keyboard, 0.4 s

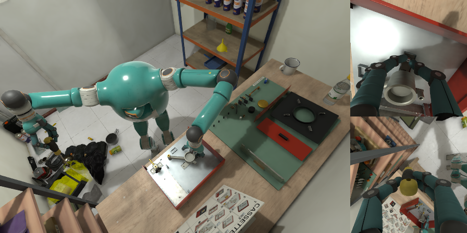R -664 674 347, 4 94 -34, 7 34 94, 22, tips 0 -21 144, 12 17 146, -12 20 146. L -11 930 360, -1 100 1, 82 2 -57, 34, tips 0 9 146, 12 -11 147, -12 -74 147. Base. Camera 972, -11 83 54, 99 13 0

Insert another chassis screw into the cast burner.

R> x14 L> f3 x3
